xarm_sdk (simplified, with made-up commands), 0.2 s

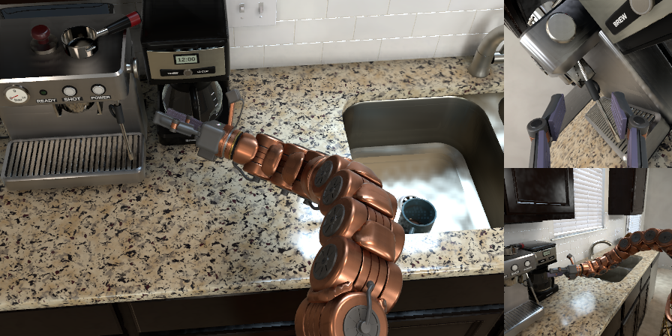R 379 -698 199, 87 -47 11, -30 -71 -64, 53. Camera 275 190 1139, -5 -62 -78, -100 8 0
arm.set_servo_cartesian([378.8, -697.8, 198.6, -80.0, -49.5, -125.9])
arm.set_gripper_position(472)

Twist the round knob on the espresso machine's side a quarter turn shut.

arm.set_servo_cartesian([367.8, -704.2, 222.4, -70.8, -42.5, -131.5])
